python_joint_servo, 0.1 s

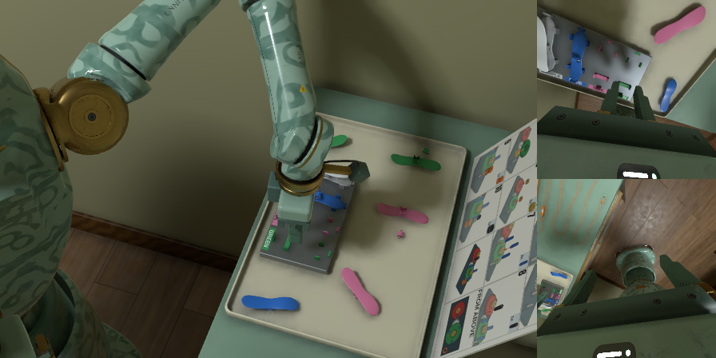R joints 137 9 -95 88 -94 112 -138, 449 17 277, 0 0 -100, 0 -100 0, 110. L joints 52 122 -60 132 119 -73 86, 279 483 73, -1 0 -100, 78 -62 -1, 26. Torso joints 215. Base. Camera 881 111 1096, -54 29 -79, 48 88 0
right.servo_j([2.395, 0.152, -1.655, 1.544, -1.633, 1.951, -2.403])
right.gripper.move(0.110)
left.servo_j([0.914, 2.138, -1.053, 2.305, 2.075, -1.267, 1.506])
left.gripper.move(0.026)
torso.move(0.215)
base.move(0.000, 0.000, 0.000)

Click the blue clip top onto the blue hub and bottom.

right.servo_j([2.394, 0.152, -1.656, 1.543, -1.633, 1.950, -2.403])
left.servo_j([0.789, 1.981, -0.831, 2.339, 2.052, -1.364, 1.822])
